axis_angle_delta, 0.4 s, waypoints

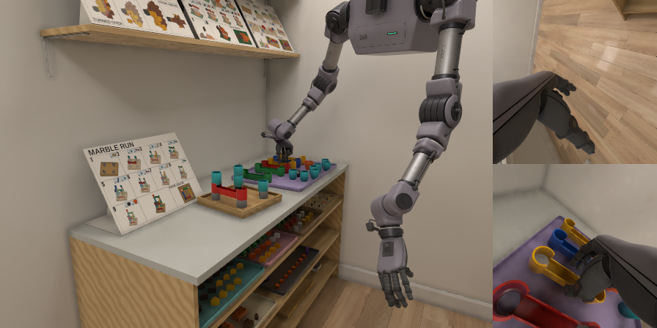R 23 -624 787, 1 0 -100, -88 -47 -1, 39, tips 15 20 125, 23 74 126, 5 74 125, -11 40 66, -27 37 59. L 324 353 662, -40 37 -84, -91 -28 31, 96, tips 15 12 123, 26 -105 124, 5 -106 125, -16 -106 122, -40 -102 103. Base. Camera 1120 862 1224, -49 -84 -24, -86 51 0

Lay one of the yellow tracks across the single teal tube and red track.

right position: 0.0 0.0 -1.7; rotation: -0.23 0.96 0.14 0.5; gripper: 2.4; thumb: 0.0 0.9 0.0; index: -0.1 -1.0 0.0; middle: 0.0 -0.6 0.0; ring: 0.0 0.0 0.0; little: 0.0 0.0 0.0
left position: -0.1 -0.1 -0.1; rotation: -0.84 0.53 0.15 0.1
base: 0.0 0.0 0.0
